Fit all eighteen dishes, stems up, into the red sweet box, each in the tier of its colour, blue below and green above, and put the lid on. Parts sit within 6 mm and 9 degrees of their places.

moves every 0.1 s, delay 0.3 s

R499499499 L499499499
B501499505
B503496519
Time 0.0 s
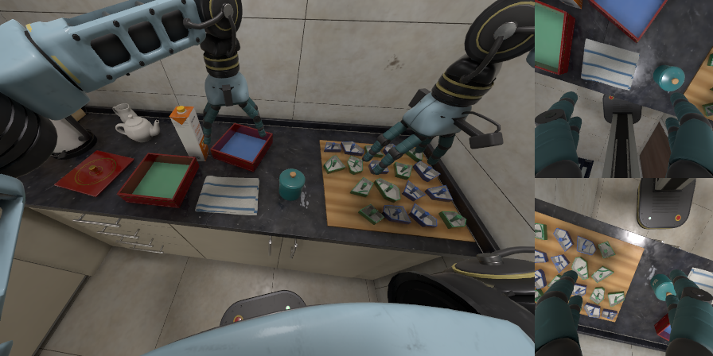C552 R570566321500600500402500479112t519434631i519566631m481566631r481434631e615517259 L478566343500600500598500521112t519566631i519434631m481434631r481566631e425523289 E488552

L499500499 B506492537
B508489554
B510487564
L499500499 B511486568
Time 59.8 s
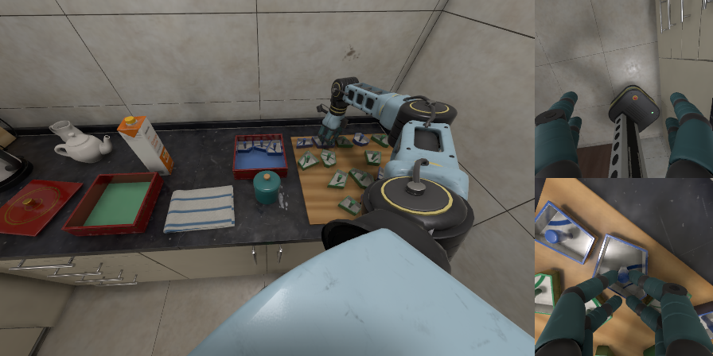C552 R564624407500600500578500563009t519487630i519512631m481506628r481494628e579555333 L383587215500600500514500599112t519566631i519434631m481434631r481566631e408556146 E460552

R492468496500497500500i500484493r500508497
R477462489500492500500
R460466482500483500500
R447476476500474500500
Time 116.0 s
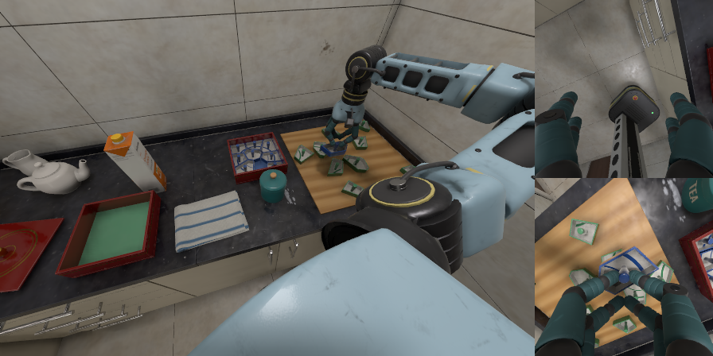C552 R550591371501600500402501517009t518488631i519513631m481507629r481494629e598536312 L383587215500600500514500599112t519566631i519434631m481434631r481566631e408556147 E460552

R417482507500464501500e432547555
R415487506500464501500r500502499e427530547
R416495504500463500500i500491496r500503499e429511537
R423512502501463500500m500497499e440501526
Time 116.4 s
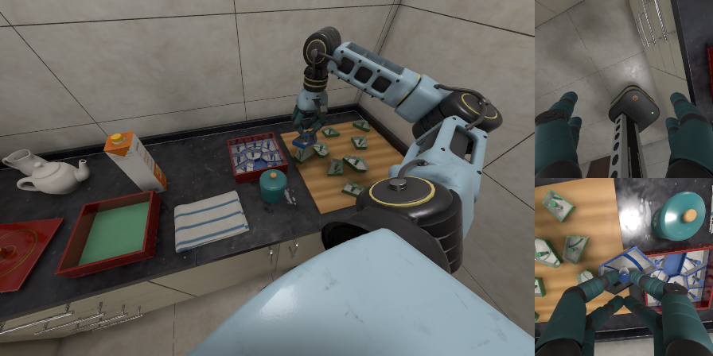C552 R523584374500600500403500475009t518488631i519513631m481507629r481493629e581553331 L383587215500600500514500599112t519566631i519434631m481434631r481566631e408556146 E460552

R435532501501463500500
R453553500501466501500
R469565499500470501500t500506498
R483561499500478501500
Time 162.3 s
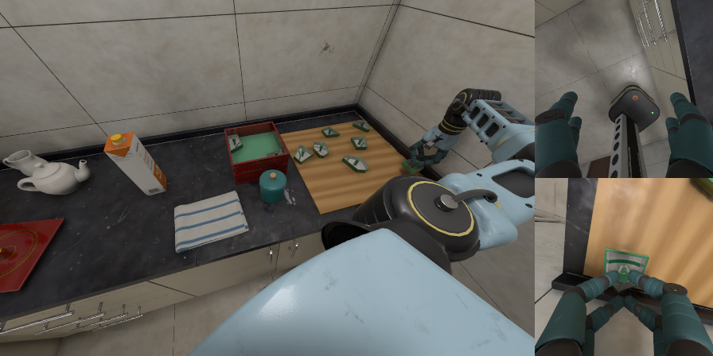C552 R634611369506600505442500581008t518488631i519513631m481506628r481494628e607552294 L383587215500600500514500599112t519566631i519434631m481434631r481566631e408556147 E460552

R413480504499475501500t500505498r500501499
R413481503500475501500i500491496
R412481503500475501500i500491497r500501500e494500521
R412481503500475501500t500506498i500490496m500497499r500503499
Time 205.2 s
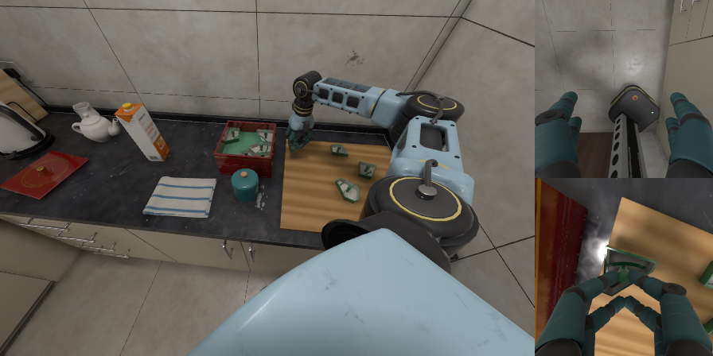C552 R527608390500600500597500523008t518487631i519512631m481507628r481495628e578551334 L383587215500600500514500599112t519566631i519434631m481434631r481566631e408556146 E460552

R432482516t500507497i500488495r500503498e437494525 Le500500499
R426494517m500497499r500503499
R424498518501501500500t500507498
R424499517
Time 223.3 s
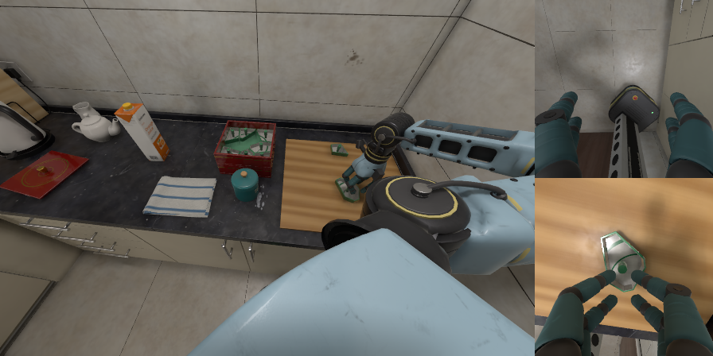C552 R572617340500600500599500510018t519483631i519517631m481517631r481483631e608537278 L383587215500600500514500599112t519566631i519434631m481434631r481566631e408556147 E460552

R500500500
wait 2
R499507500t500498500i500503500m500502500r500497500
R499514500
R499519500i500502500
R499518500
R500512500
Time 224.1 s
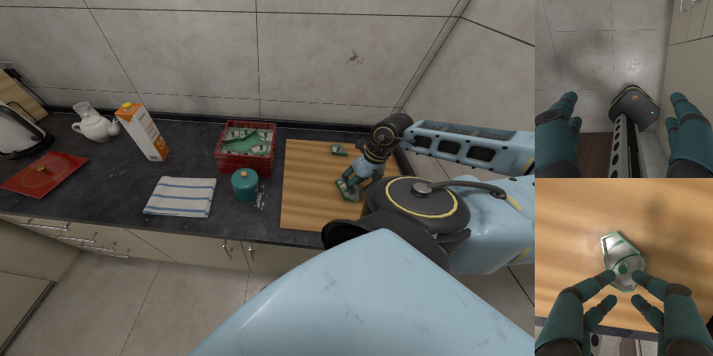C551 R571619340500600500599500510021t519481632i519519631m481518631r481481631e608537279 L383587215500600500514500599112t519566631i519434631m481434631r481566631e408556147 E460552

hold
hold
hold
Rt500506500i500495500m500494500r500506500
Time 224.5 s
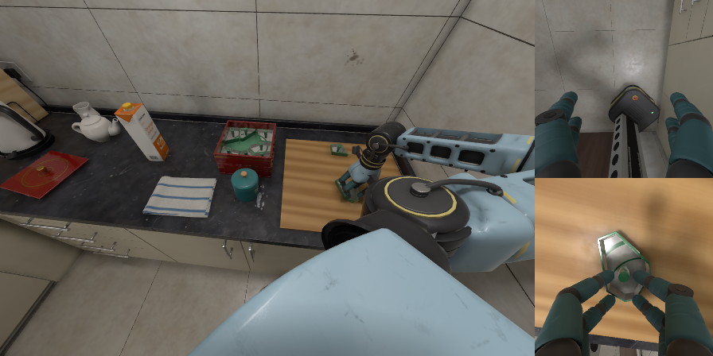C552 R571624340500600500599500510022t519481632i519519631m481519631r481480631e608538281 L383587215500600500514500599112t519566631i519434631m481434631r481566631e408556147 E460552

hold
Rt500506500i500495500m500494500
Rt500503499i500497499m500497499r500503499
R500498499t500506498i500492497m500492497r500508497
R500486500t500501500i500497500m500499500r500502500
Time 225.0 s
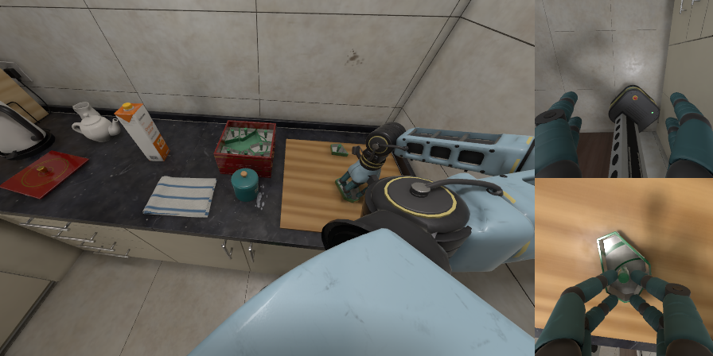C552 R571624340500600500599500510013t519486632i519515631m481514631r481486631e608538281 L383587215500600500514500599112t519566631i519434631m481434631r481566631e408556147 E460552

R497471501500499500500t500501499i500498499e500500492
R483459507500497500500t500505498i500494498m500497499r500503499e500503502
R466455514500493500500t500506498i500492497m500494498r500505498
R448461523500487500500i500493497m500495498
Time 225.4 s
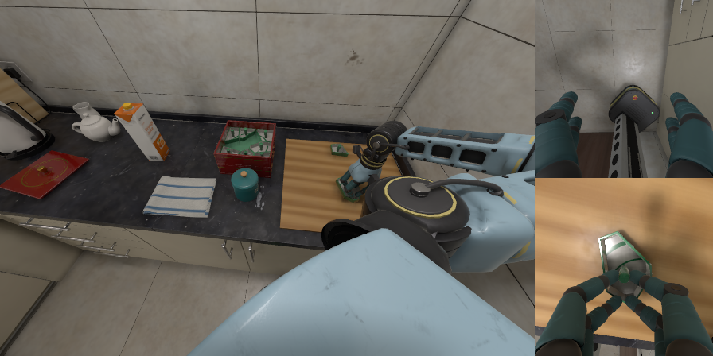C552 R571620340500600500599500511011t519487631i519514631m481511631r481489631e608537280 L383587215500600500514500599112t519566631i519434631m481434631r481566631e408556147 E460552

R437469529500482500500
R431475533499479501500t500503499i500494498m500500499r500500499
R429477533499477501500i500495498m500501500r500499500
R429477533500477501500t500502499i500496499m500502501r500498501
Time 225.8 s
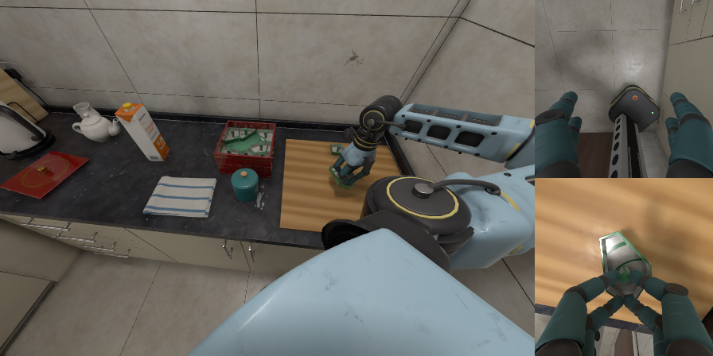C551 R557607347501600500597499522009t519488631i519514631m481507629r481492629e607539291 L383587215500600500514500599112t519566631i519434631m481434631r481566631e408556147 E460552

R429478532501477501500
R429480532501477501500t500503499i500495498m500500501r500500501
R428483533500477501500m500499500r500501500
R427489534500477501500e436517556
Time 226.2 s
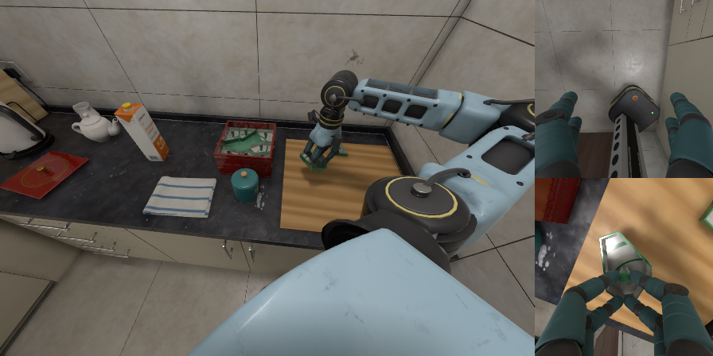C552 R534599358501600499588500547010t519488631i519514631m481508630r481491630e597545316 L383587215500600500514500599112t519566631i519434631m481434631r481566631e408556146 E460552

R426494534501477501500i500496499m500500499r500499500
R426498534501477501500m500501500
R427499535502477501500t500502499i500497499m500502500r500498500
R427500535501477501500
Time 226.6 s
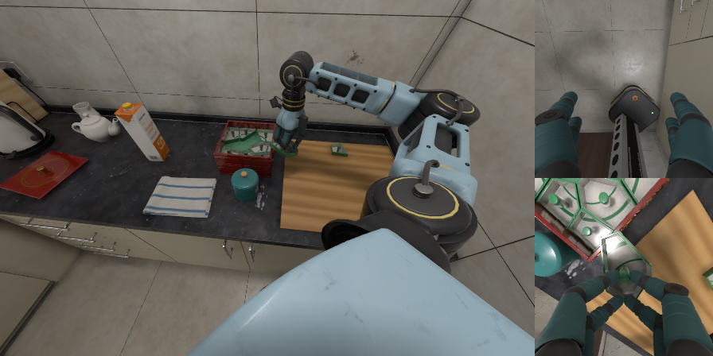C552 R510595369500600498573501568010t519488631i519514631m481508630r481491630e577551335 L383587215500600500514500599112t519566631i519434631m481434631r481566631e408556146 E460552

R429501534501479501500i500496499m500501500
R440502528502484501500t500504499i500493498m500498499r500502499
R455503520502490501500t500506498i500491496m500495498r500505498
R475502512i500490496m500495498r500506498
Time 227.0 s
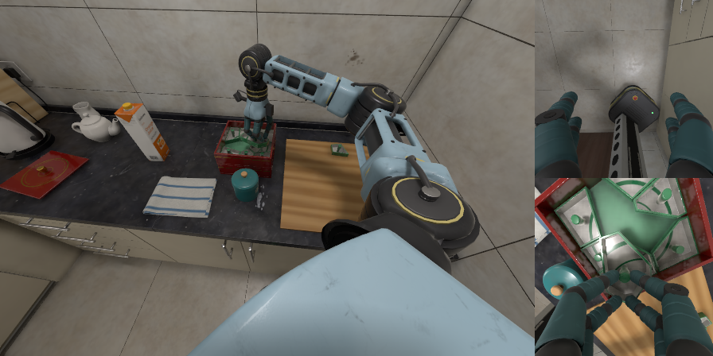C552 R486595381500600498553502585011t519488631i519514631m481509630r481490630e550553344 L383587215500600500514500599112t519566631i519434631m481434631r481566631e409556146 E460552

Ri500491497m500497499r500504499
R498500503i500493498m500499500r500501500
R501499501t500504499i500494498
Ri500494498m500500501r500499500
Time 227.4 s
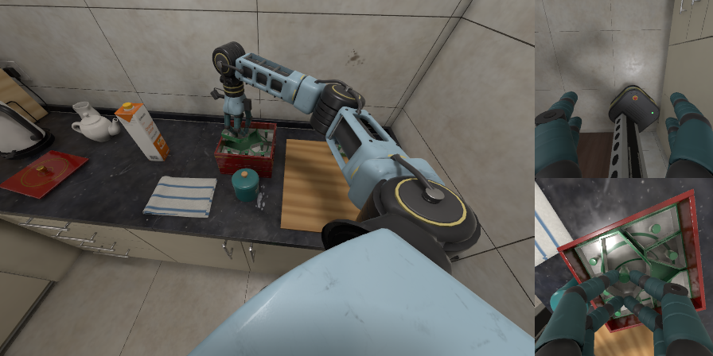C552 R474596386500600499545501589009t519488631i519513631m481507629r481493629e537553345 L383587214500600500514500599112t519566631i519434631m481434631r481566631e409556146 E460552

Rt500503499i500495498m500501500
Rt500502499i500496499m500502501r500498501
Ri500497499m500502501r500498501
R502499500t500502499m500502501r500497501
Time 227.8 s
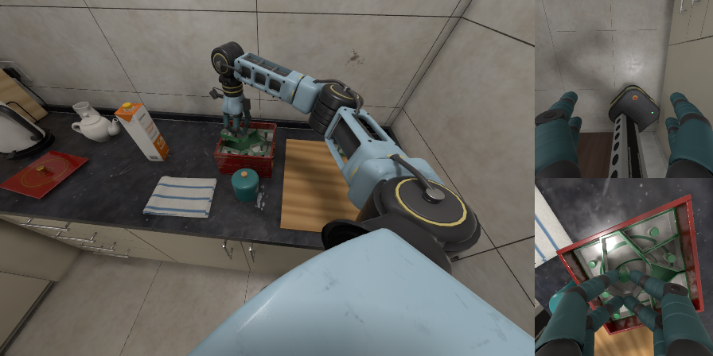C552 R473596387500600500545500589010t519488631i519514631m481507629r481492629e536552345 L383587215500600500514500599112t519566631i519434631m481434631r481566631e409556146 E460552

Ri500497499
R502499500
Ri500496499r500501500
Ri500495498m500499499
Rt500503499r500502499
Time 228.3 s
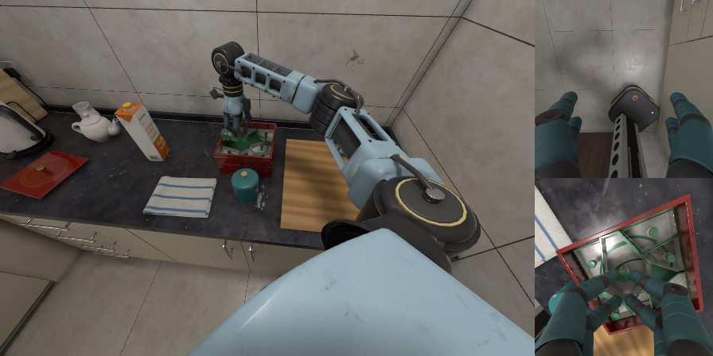C552 R474596387500600500545500589010t519488631i519514631m481509630r481489630e537552345 L383587215500600500514500599112t519566631i519434631m481434631r481566631e409556146 E460552

hold
R501500499500498500500
R501502499501495499500i500495498m500499500r500501500
R501510499501494499500t500504499i500494498r500501500
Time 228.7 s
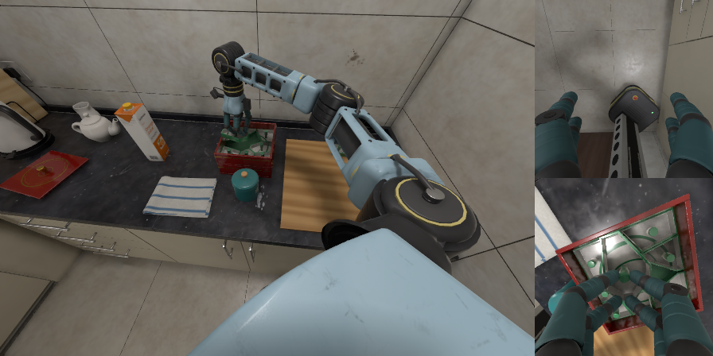C552 R474596387500600500545500589010t519488631i519514631m481508629r481491630e537552345 L383587215500600500514500599112t519566631i519434631m481434631r481566631e409556146 E460552

R501521500
R501525500m500499500
R501518500t500503499i500495498m500501500
Rt500502499i500496498r500499500
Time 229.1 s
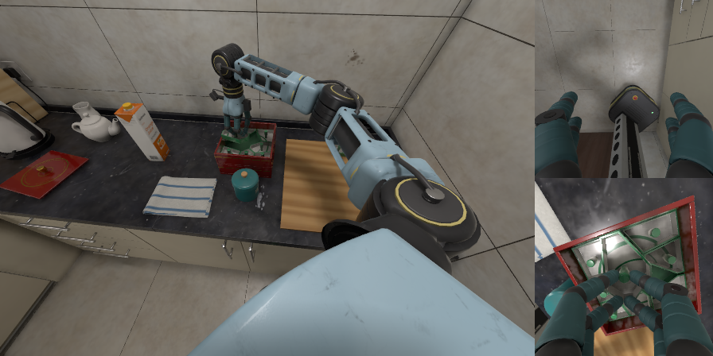C552 R474599387501600501540499591010t519488631i519514631m481508629r481492629e537553345 L383587215500600500514500599112t519566631i519434631m481434631r481566631e409556146 E460552

R501501499i500497499m500502501r500498501
Rm500502501r500497501
Ri500496499m500501500r500499500
Rt500503499i500495498m500499500r500501500
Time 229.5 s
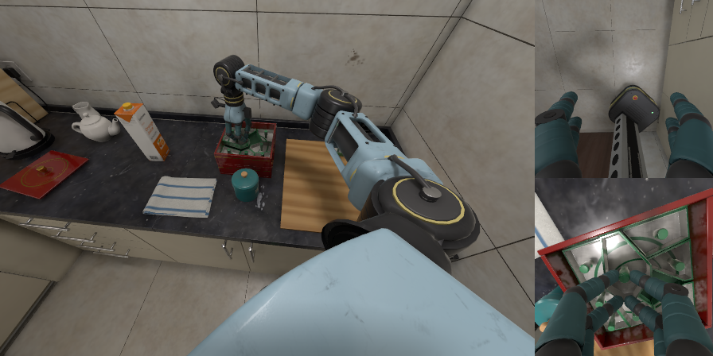C552 R474603387501600501540499592010t519488631i519514631m481508630r481491630e537555344 L383587214500600500514500599112t519566631i519434631m481434631r481566631e409556146 E460552

R501500499
Ri500494498m500498499r500502499
hold
R501501499
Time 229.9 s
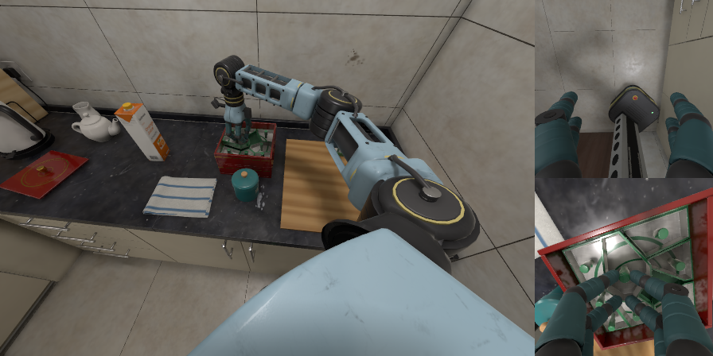C552 R474603387501600501540499592010t519488631i519514631m481509630r481491630e537555344 L383587215500600500514500599112t519566631i519434631m481434631r481566631e409556146 E460552

R501506499i500495498m500501500r500499500
R501511499m500501500
R500513499r500500501
R499513500t500504499i500494498m500499500r500501500
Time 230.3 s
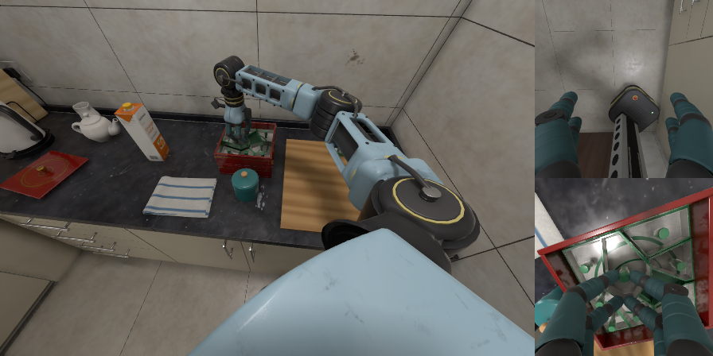C552 R474604387501600501540499592010t519488631i519514631m481508629r481492629e537556344 L383587215500600500514500599112t519566631i519434631m481434631r481566631e409556146 E460552

R499510500i500493498m500498500r500502500
R500507499
R500503499i500495498m500500501r500500499
Rt500503499i500496499m500501501r500499500
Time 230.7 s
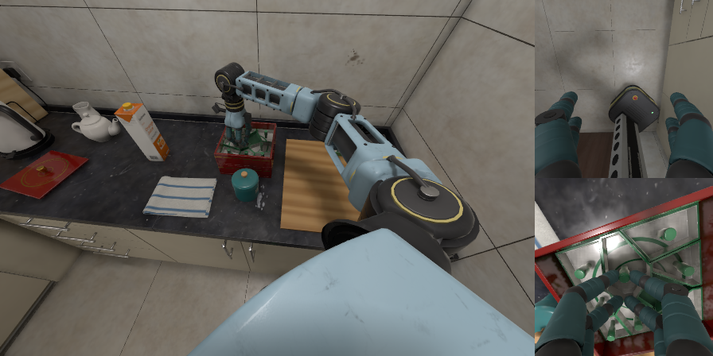C552 R473609387501600500540499592010t519488631i519514631m481507629r481492630e537557344 L383587215500600500514500599112t519566631i519434631m481434631r481566631e409556146 E460552

Rt500502499i500497499m500502501r500498501
Rm500502500r500497501
Rt500501499i500497499m500502500
Ri500498499m500502500
Rt500501500i500499500m500501500
Rt500501500i500499500m500499500r500501500
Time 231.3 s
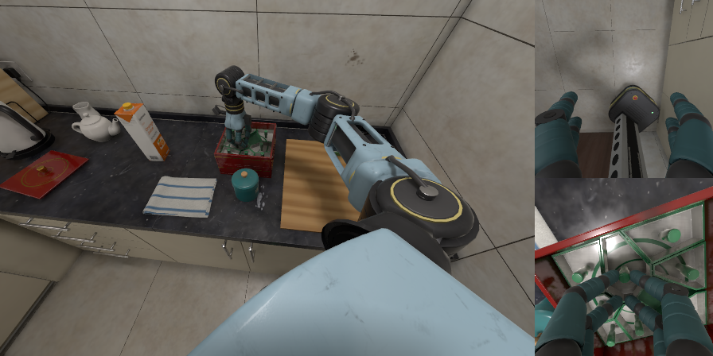C552 R473609387501600501540499592011t519487631i519514631m481510630r481489630e537558344 L383587215500600500514500599112t519566631i519434631m481434631r481566631e409556146 E460552

Rt500498500i500502500m500501500r500499500
Rt500496500i500504500m500503500r500497500
Rt500496500m500504500r500496500
Ri500501500m500505500
Rm500504501r500497501
Rm500503501
R501493499r500498501
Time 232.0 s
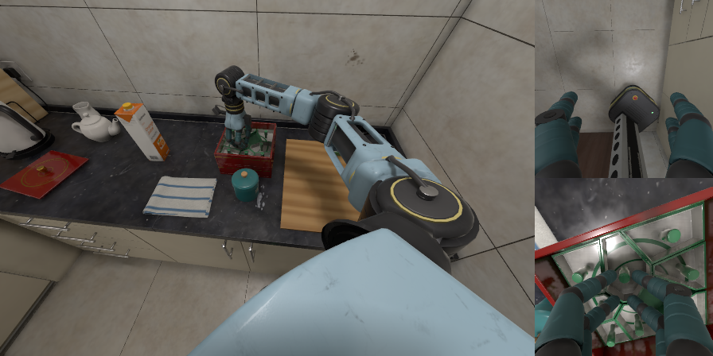C552 R473609387501600501540499592019t519483631i519518631m481513630r481486630e537558344 L383587215500600500514500599112t519566631i519434631m481434631r481566631e409556146 E460552

R502480500m500502500
R514472500500505500500
R535471500500514500500m500501500r500499500
R555479501500528500500
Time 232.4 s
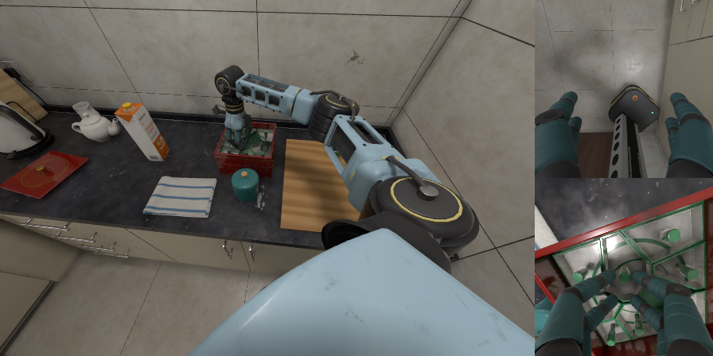C552 R473608387501600501540499592018t519483631i519517631m481516631r481484631e537557344 L383587215500600500514500599112t519566631i519434631m481434631r481566631e409556146 E460552

R568489501500542499500
R573496501500552499500
R573500501499557499500
R572501501499558500500
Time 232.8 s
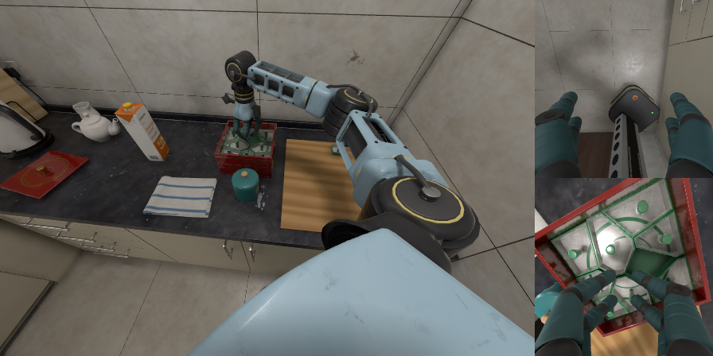C552 R487600387501600501562499579018t519483631i519517631m481517631r481483631e550555344 L383587215500600500514500599112t519566631i519434631m481434631r481566631e409556146 E460552

R571502502499559500500
R571506504500558500500
R569511506500558499500
R568517507500558499500
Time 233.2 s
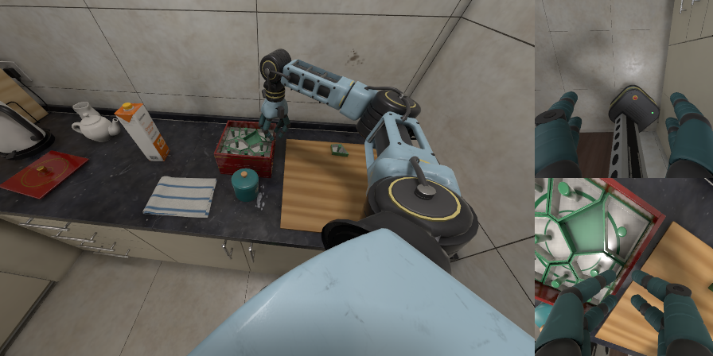C552 R511600387500600500597500524018t519483631i519517631m481517631r481483631e569554339 L383587215500600500514500599112t519566631i519434631m481434631r481566631e408556146 E460552

R567520508500558499500
R568522510500558499500
R569522511500558499500
R569522512500557499500
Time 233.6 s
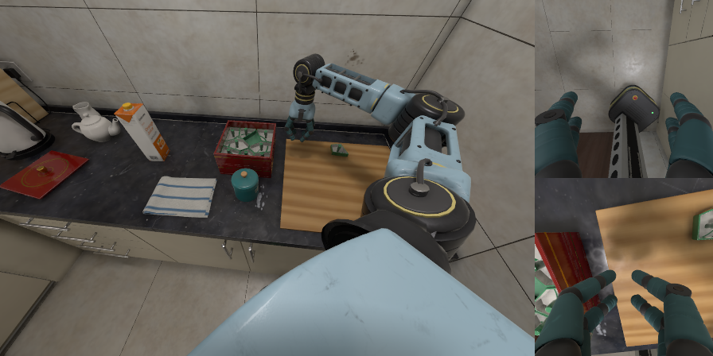C552 R533605390500600499591500459018t519483631i519517631m481517631r481483631e582552331 L383587215500600500514500599112t519566631i519434631m481434631r481566631e408556146 E460552

R569522513501555499500
R563520511501545499500
R552516508501531499500
R536510504501517500500
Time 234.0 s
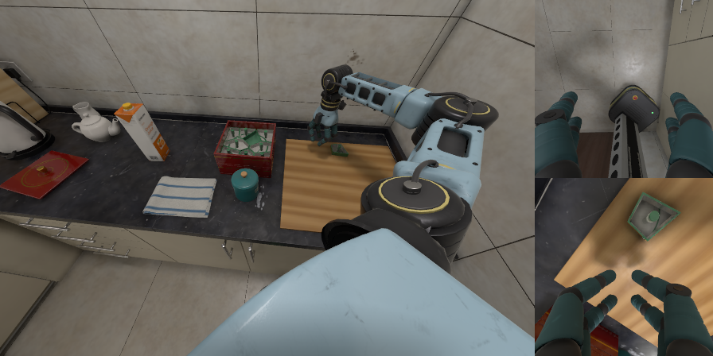C552 R556613394500600499547499412018t519483631i519517631m481517631r481483631e588550326 L383587215500600500514500599112t519566631i519434631m481434631r481566631e408556146 E460552

R519504502501507500500
R508501500
hold
hold
